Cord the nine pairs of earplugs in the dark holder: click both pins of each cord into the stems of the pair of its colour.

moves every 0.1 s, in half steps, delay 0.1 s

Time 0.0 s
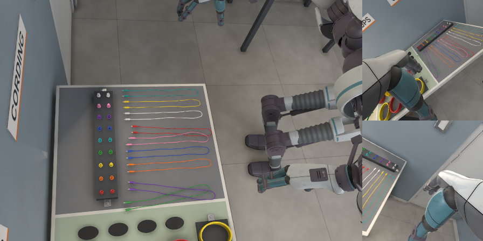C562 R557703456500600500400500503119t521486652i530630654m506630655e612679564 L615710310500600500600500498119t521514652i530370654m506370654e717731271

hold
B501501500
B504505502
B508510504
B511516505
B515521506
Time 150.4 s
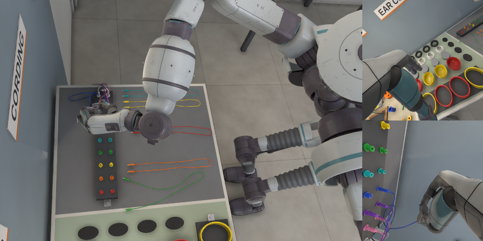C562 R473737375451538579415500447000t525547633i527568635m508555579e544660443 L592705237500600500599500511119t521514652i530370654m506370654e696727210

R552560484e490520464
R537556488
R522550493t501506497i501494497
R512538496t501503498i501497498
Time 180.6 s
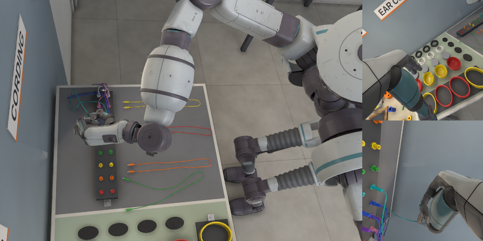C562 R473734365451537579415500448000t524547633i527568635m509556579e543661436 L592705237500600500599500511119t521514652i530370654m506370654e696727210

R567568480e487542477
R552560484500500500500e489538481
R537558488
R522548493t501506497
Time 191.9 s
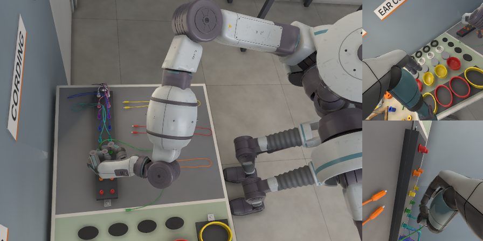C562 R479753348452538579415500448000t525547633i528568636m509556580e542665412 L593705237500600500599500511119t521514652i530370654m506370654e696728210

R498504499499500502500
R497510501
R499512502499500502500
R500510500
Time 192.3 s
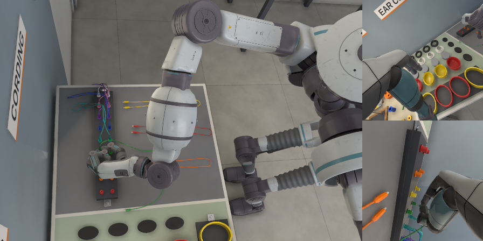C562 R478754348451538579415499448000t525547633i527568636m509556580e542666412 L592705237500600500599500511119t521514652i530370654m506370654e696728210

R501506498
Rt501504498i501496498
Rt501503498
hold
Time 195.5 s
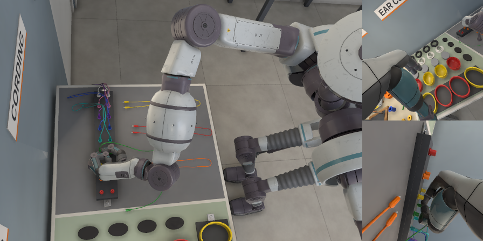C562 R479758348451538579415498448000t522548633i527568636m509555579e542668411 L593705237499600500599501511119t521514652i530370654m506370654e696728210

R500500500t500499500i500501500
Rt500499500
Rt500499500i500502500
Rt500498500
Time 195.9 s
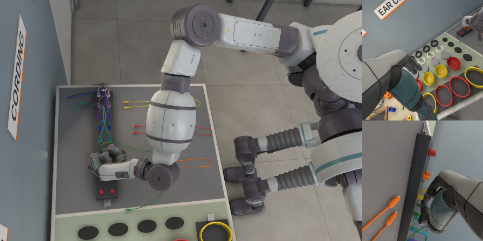C562 R479758348451538579415499448000t522547633i527569636m509555579e542668411 L593705237500600500599500511119t521514652i530370654m506370654e696728210

R500496500t500495500i499506500m500500501
R500492500t502502500i500497499m499499514
Rt502505500i500494499
Rt502505500i501494499m500500511
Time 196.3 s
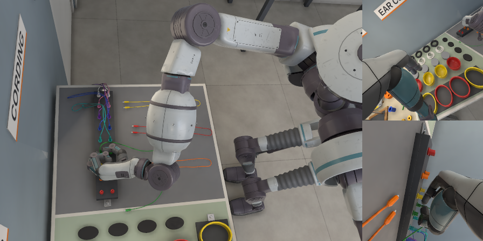C562 R479757348451538579415499448000t523546633i527570636m509554586e542667411 L592705237500600500599500511119t521514652i530370654m506370654e696728210

Rt501501501i500499500
Rt502509495i502490494m500500499
Rt504519488i504481487m500499496
Rt505526482i506475481
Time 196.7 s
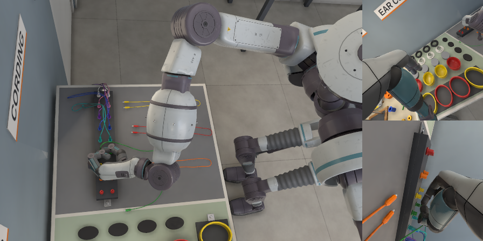C562 R479756348451538579415499448000t524548633i527568636m509554591e542667411 L593705237500600500599500511119t521514652i530370654m506370654e696728210

Rt504523485i505477484m500500496
Rt503520488i504479486m500500496
R500502500t503516490i503483489m500500496
R500506500t503514492i503485491m500500496
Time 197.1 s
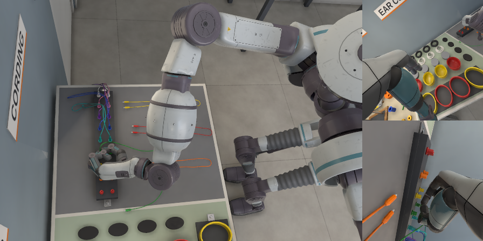C562 R479756348451538579415498448000t524548633i528568636m509554586e542667411 L593705237500600500599500511119t521514652i530370654m506370654e696728210

R502510501t503517490i503483489m500500496
R502514501t504519488i504480486m500500496
R502516501t504522486i505478484m500500496
R502520501t505524485i506475482m500501497
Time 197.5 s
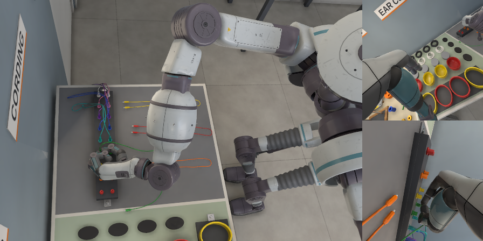C562 R479757348451538579415498448000t523549633i527568636m509554581e542668411 L593705237499600500599501511119t521514652i530370654m506370654e696728210

Rt506526483i506473480m500501498
Rm500502498
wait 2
R502508501t503514492i503485491
R502502501t500499500i500499500m500499501
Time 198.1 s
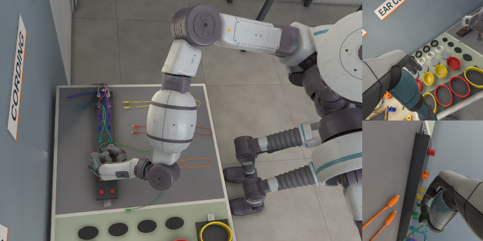C562 R479757348451538579415498448000t522549633i527569637m509556578e542668411 L593705237499600500599501511119t521514652i530370654m506370654e696728210

R501502498i499500500
R503502499i499501500
R502500501t500499500i500502500
R500496500t500498500
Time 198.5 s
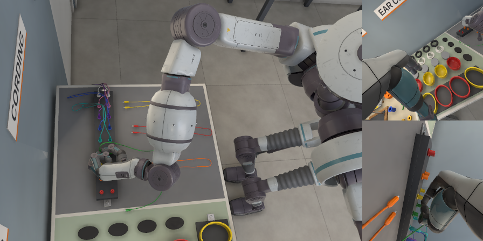C562 R480757348451538579415499448000t522548633i527570637m509555579e542668411 L593705237500600500599500511119t521514652i530370654m506370654e696728210

R503484495t500495500i499506499m500500501
R506470487498502499500t501495500m500499506
R514460476492512494500i500504499m500500507
R520462467482526491500t502498500i500501499m500500507
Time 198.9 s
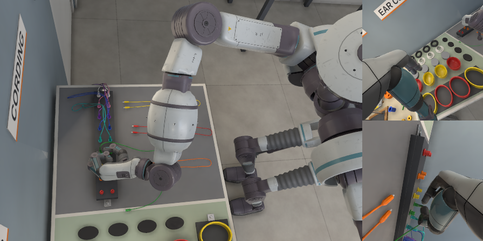C562 R480753346452539579414499449001t522544633i526575636m509554582e543665410 L592705237500600500599500511119t521514652i530370654m506370654e696728210

R524476461468540486500i500499499m500500507
R523492458458552484500m500500506
R526500457450560488500m500500503e491554484
R529504457447564493500m500500503
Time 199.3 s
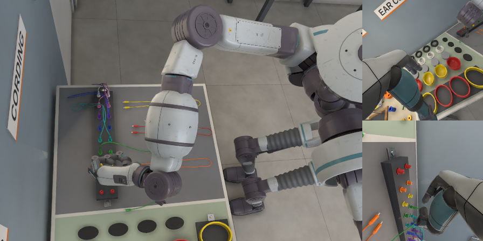C562 R487750338482562576402499478002t524542633i527575635m509554591e542672406 L593705237500600500599500511119t521514652i530370654m506370654e696727210

R531504458445564499500
R532502459445564504500e498518496
R537502460446564512500e504482493
R538500458447564518500e504480498
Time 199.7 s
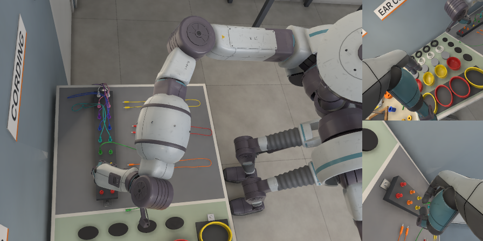C562 R495752328511588546403499525002t524542633i527575635m509554593e541676405 L592705237500600500599500511119t521514652i530370654m506370654e696728210

R541504457450566524500e502492501
R539506459451566530500e502488497
R542512456457566536500
R543508454462564539500e498534482
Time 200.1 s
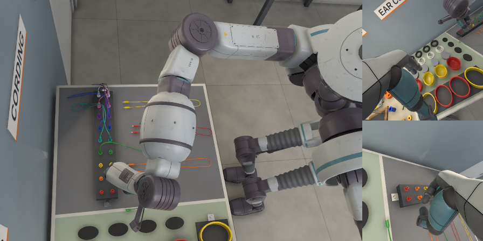C562 R503753318505600507425499567002t524542633i527575635m509554593e541674404 L592705237500600500599500511119t521514652i530370654m506370654e696727210

R543514454468560541500e495574472
R538518458473558540500e500574461
R533520462480550537500e508552445
R527522467488542533500e513538441
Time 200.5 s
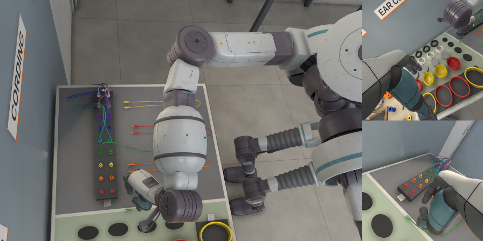C562 R510756308475596489461501592002t524542633i527575635m509554593e541687397 L592705237500600500599500511119t521514652i530370654m506370654e696727210

R519524475493528524500
R512526486497518515500
R503518495
hold
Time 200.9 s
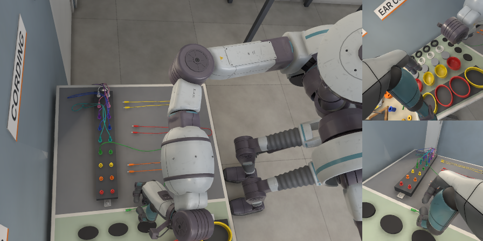C562 R513760303459591491478500598002t524542633i527575635m509554593e543692390 L593705237500600500599500511119t521514652i530370654m506370654e696727210

hold
hold
R491502499500502500500
R481504497
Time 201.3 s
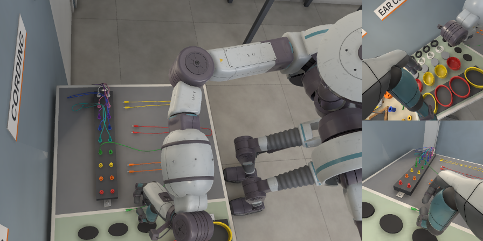C562 R512761303459591491479500598002t524542633i527575635m509554593e543692389 L593705237500600500599500511119t521514652i530370654m506370654e696727210

R474510495500504500500
R474516495
R482522495500502500500e502522494
R491526499e500532500
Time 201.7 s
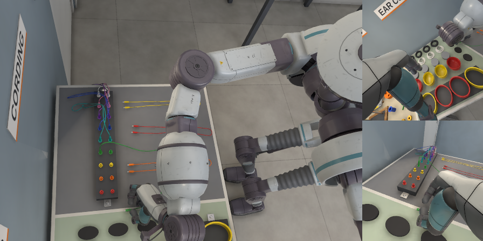C562 R507764302459591492481500598002t524542633i527575635m509554593e544694388 L593705237500600500599500511119t521514652i530370654m506370654e696727210

R497524501e499536502
R500518500t500502500i500499500e499530504
R500512500t500505500i500495500
R500506500
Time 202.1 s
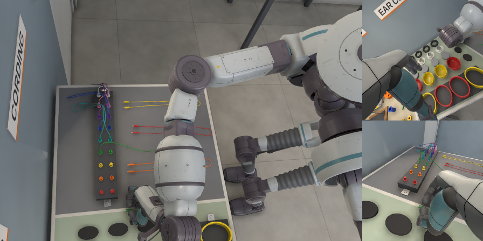C562 R507768302459591492481500598000t524544633i527573635m509554593e544700388 L592705237500600500599500511119t521514652i530370654m506370654e696728210

Rt500504500i501495500
Rt500503500i501495500
Rt500503500i501495500
Rt500499500i500499500
